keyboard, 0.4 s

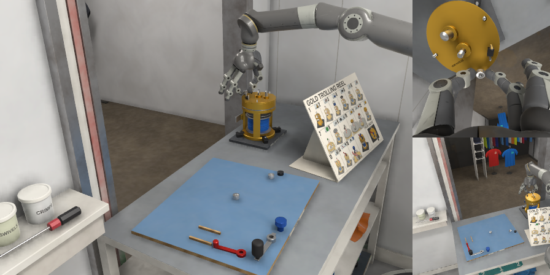R 141 514 1598, -6 98 17, -92 1 -38, 19, tips 0 -24 176, 30 95 177, 0 19 178, -30 95 177. Base. Camera 1522, -2 41 91, 100 4 0

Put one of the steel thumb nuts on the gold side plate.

> f1 w2 q30 l2 z7 thumb 0 -2 0 index 0 8 -3 middle 0 4 0 ring 0 7 -3
